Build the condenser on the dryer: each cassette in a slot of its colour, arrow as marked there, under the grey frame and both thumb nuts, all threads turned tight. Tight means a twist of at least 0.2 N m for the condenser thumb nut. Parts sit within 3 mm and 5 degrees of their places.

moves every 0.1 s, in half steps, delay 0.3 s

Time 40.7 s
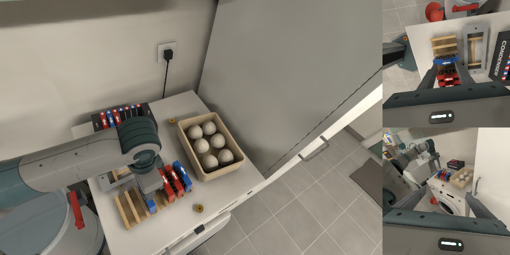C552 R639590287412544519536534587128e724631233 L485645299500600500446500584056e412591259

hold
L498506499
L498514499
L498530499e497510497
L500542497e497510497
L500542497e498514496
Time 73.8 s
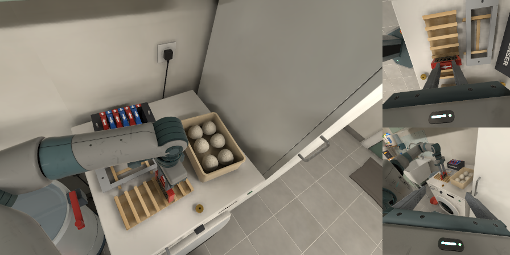C552 R639590286412544519536534587128e724631233 L500654309500600500445500584035e422587273

L500488497
L498470496
L498434499
L498398499e504446498
L498372499e508434499
L500368497499498502500e513426500
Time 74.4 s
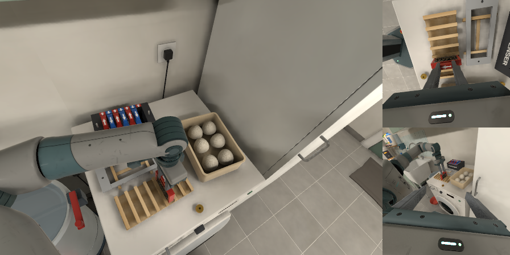C552 R639590287412544519536535587128e724631233 L500652309501600500445500584035e422585273

L500392497499486502500e512444502
L500424497499466502500e509460502
L498456499500434500500e503472497
L498478499500404500500e503476497
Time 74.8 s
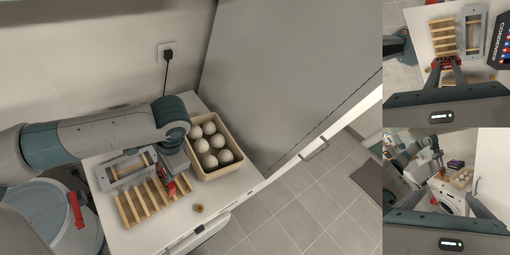C552 R639590286412544519536534587128e724631233 L500635309501600500445500584035e423577273

L498492499500380500500e501480496
L500496497500364500500e501482496
L500498497500356500500
L500498497501352498500e501480493
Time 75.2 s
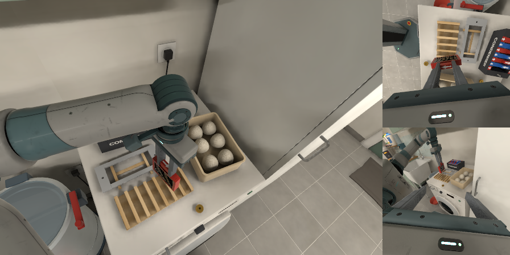C552 R639590286412544519536534587128e724631233 L500626309500600500418500557035e424570272

L498498499501350498500
L497498497501350498500
L497498497498356499500e501480493
L498498499498368499500
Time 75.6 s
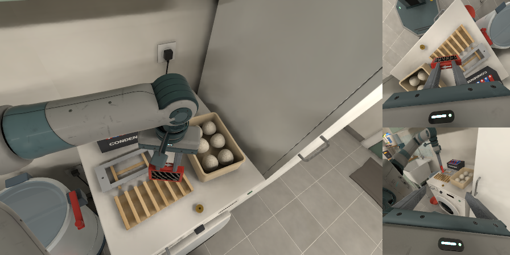C552 R639590286412544519536535587128e724631233 L500626309500600500401500483035e424567271

L495498506500394500500
L490498518501420498500
L478498546503440500500
L467498576503450500500e506498508
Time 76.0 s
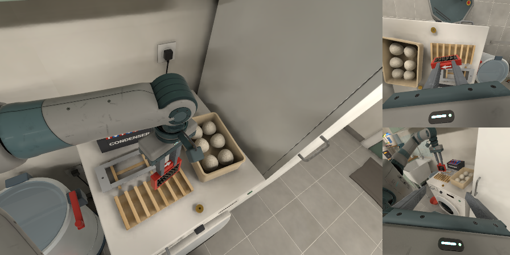C552 R639590286412544519536534587128e724631233 L499626309500600500435500424035e424565270

L455500603504454501500e513498516
L448500618506456499500
L443498624506456499500
L442498625506456499500
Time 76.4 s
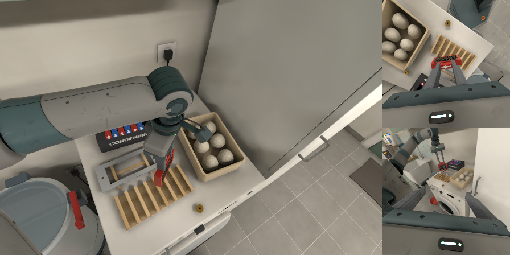C552 R639590286412544519536534587128e724631233 L496626317501600500473500404035e425564271

L443498627506456502500
L442500628506456502500e540500546
L442498628506456502500
L442498628506456502500
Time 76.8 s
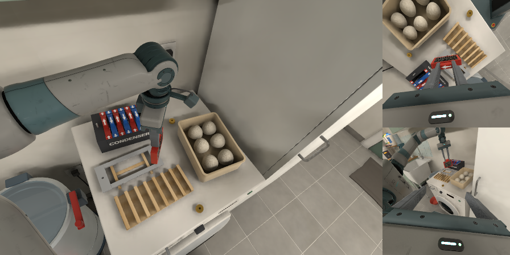C552 R639590287412544519536534587128e724631233 L489626334501600502494502400035e427564274

L443498627506456502500
L444500622506458502500
L451502605506464502500
L460506584505470504500e557506547
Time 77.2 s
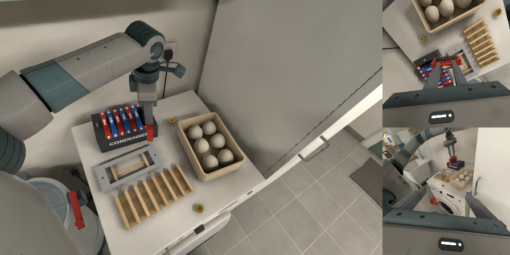C552 R639590287412544519536534587128e724631233 L480626355499600504519504402035e434565281

L474510554
L486514527
L494512511
L497510500
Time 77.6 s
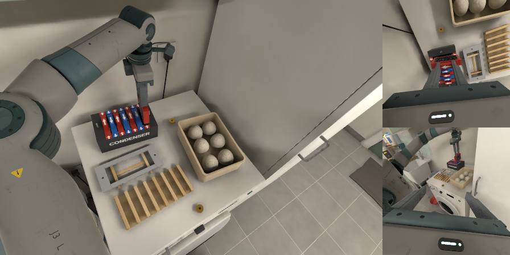C552 R639590287412544519536535587128e724631233 L472626373498600505539506408035e443566290

hold
hold
hold
hold
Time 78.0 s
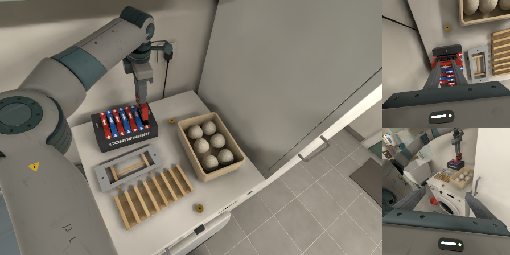C552 R639590286412544519536534587128e724631233 L471629377496600506543507410035e445567292

L500498497500498500500
hold
L498502496501498498500
L497508495501498498500
L497516495
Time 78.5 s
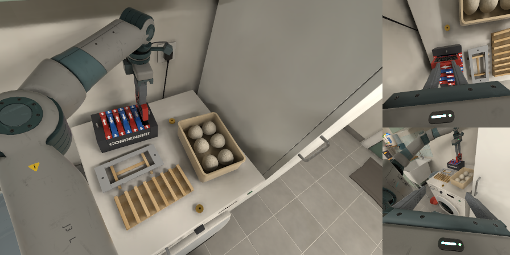C552 R639590286412544519536534587128e724631233 L471629377496600506543507410035e445567292

L497522495
L499524494
L501524493
L502522491
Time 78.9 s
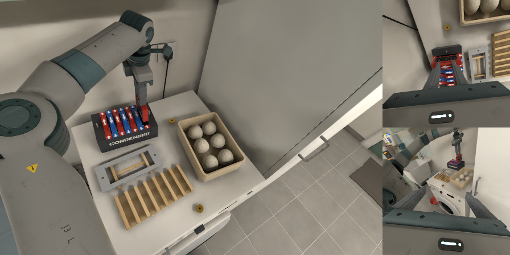C552 R639590286412544519536534587128e724631233 L471631376497600506544507411035e444568292

L502522491
L499522494498500499500
L498526499495500496500
L499534502491500495500
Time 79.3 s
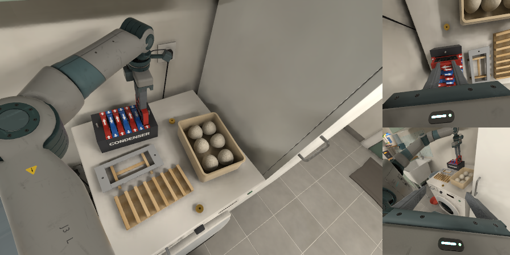C552 R639590287412544519536534587128e724631233 L471635376497600506544507411035e443570291

L499544504491500495500
L497554503491500495500
L499558502493500497500e519528518
L497558500e513526513
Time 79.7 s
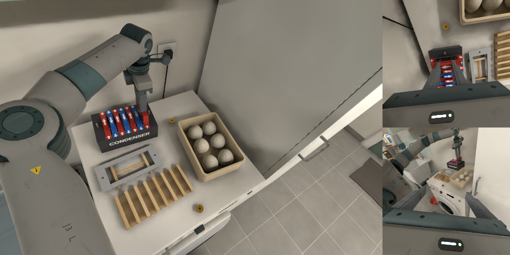C552 R639590286412544519536534587128e724631233 L471640376498600504544504410035e443572292

L498552499e508526509
L498542499e505524507
L500530497
L500518497
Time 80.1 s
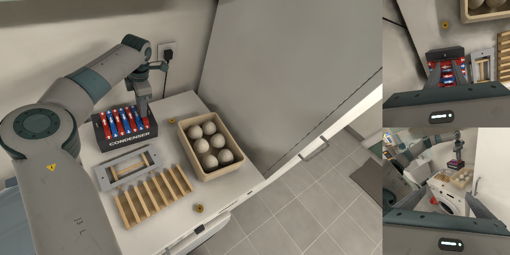C552 R639590286412544519536534587128e724631233 L470649377500600500544500410035e446577295

L500510497500500500521
hold
hold
hold
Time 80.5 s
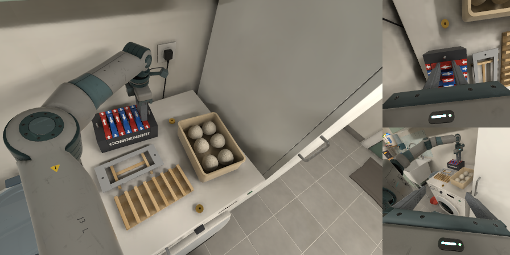C552 R639590286412544519536534587128e724631233 L470654377500600500544500410035e446580295

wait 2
L498480499500500500540
L498458499501500498540
L498438496501506498540
L499434489503514497526
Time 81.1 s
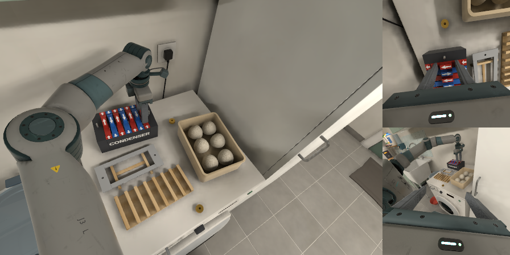C552 R639590286412544519536534587128e724631233 L471654376500600500544500410056e446580295

L501450483502526494500
L502472478502536491500
L502490476503544490500
L501496473503546490500e474504481
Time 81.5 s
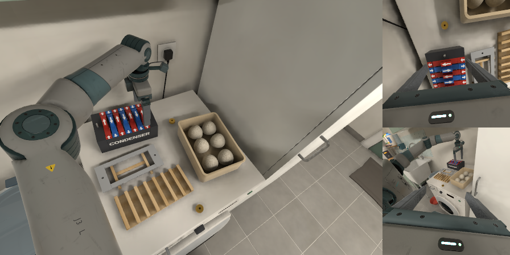C552 R639590287412544519536535587128e724631233 L471647376501600501542500409122e445577294

L503498471502548488500e475506480
L504496470500550487500e480508484
L504498470500550487500e483512489
L502498468500550487500e483514489
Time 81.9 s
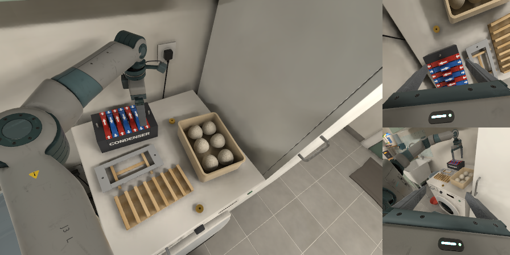C552 R639590287412544519536535587128e724631233 L471644373506600501521500402122e441577291

L502500468499550486500e488514493
L502498468497550487500
L502498468497550487500
L502498468497550487500
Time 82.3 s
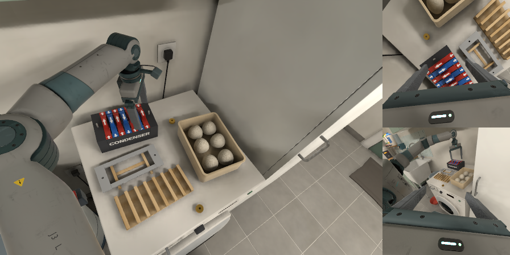C552 R639590286412544519536534587128e724631233 L472643369512599499494500400122e437578288

L502498468496550489500
L502498468494550488500
L502498466493548489500
L501498464493548489500
